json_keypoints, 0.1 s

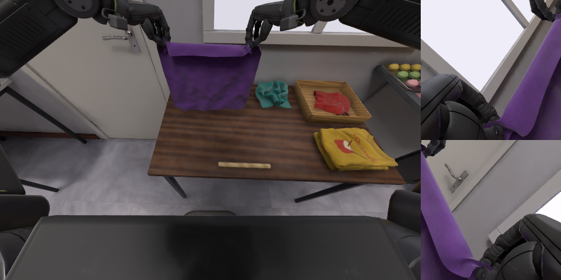R 572 -110 1143, 27 20 -94, 76 56 34, 0, tips 13 32 103, 17 44 105, 4 45 105, -11 39 102, -23 40 92. L 572 137 1142, 26 -22 -94, -72 60 -34, 0, tips 13 -36 103, 17 -47 105, 3 -44 104, -11 -41 103, -23 -42 92. Base. Head 0 58. Camera 122 5 1336, 53 0 -85, 0 -100 0
{"right": {"points": [538.6, -133.6, 1255.5, 564.0, -115.7, 1139.2, 579.1, -104.6, 1145.9], "thumb": [13.3, 32.2, 103.4], "index": [17.2, 43.9, 105.0], "middle": [3.6, 44.6, 104.9], "ring": [-10.9, 39.3, 102.5], "little": [-23.5, 39.9, 92.1]}, "left": {"points": [540.2, 163.3, 1254.7, 564.4, 143.0, 1138.5, 578.9, 131.0, 1145.3], "thumb": [13.0, -36.1, 102.6], "index": [16.7, -46.9, 105.0], "middle": [2.8, -44.2, 104.3], "ring": [-10.8, -41.2, 102.6], "little": [-22.9, -42.4, 91.6]}, "base": [0.0, 0.0, 0.000], "head": [0.002, 1.011]}

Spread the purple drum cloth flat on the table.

{"right": {"points": [540.0, -137.5, 1254.5, 565.2, -119.3, 1138.2, 580.4, -108.1, 1145.0], "thumb": [15.0, 47.4, 97.1], "index": [16.7, 34.2, 100.5], "middle": [3.8, 39.7, 102.5], "ring": [-10.9, 39.5, 102.3]}, "left": {"points": [541.6, 159.7, 1254.6, 565.6, 139.9, 1138.3, 580.1, 127.9, 1145.0], "thumb": [14.2, -49.5, 96.7], "index": [16.5, -36.6, 100.8], "middle": [3.3, -40.7, 102.5], "ring": [-10.8, -41.1, 102.6], "little": [-23.0, -42.3, 91.6]}, "base": [0.0, 0.2, 0.000], "head": [0.003, 1.010]}
